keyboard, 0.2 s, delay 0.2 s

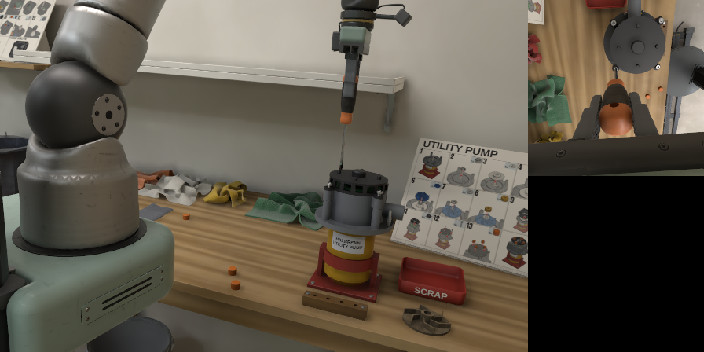R 180 50 929, 1 100 0, -32 0 -95, 31. Base. Camera 448, 2 25 97, 100 -7 0

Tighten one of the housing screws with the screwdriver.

> q25 x9
